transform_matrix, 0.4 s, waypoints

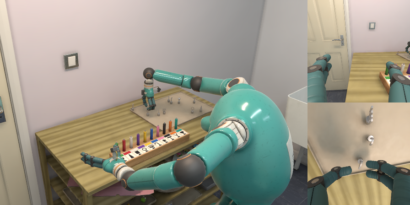R 589 -377 56, 1 0 -100, -75 66 -1, 29, tips 0 -23 129, 12 23 131, -12 23 131. L 536 332 205, 83 -55 -5, -55 -83 -6, 126, tips 0 75 145, 12 -74 147, -12 -74 147. Base. Camera -15 1279 977, 29 -85 -45, -94 -34 3
right matrix: -0.660 -0.751 0.013 0.589 -0.752 0.660 -0.001 -0.377 -0.008 -0.010 -1.000 0.056; gripper: 0.029; thumb: 0.000 -0.023 0.129; index: 0.012 0.023 0.131; middle: -0.012 0.023 0.131
left matrix: 0.005 -0.552 0.834 0.536 -0.079 -0.832 -0.550 0.332 0.997 -0.064 -0.048 0.205; gripper: 0.126; thumb: 0.000 0.075 0.145; index: 0.012 -0.074 0.147; middle: -0.012 -0.074 0.147
base: 0.000 0.000 0.000

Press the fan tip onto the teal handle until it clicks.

right matrix: -0.603 -0.798 0.013 0.589 -0.798 0.603 0.001 -0.373 -0.009 -0.010 -1.000 0.024; thumb: 0.000 -0.024 0.130
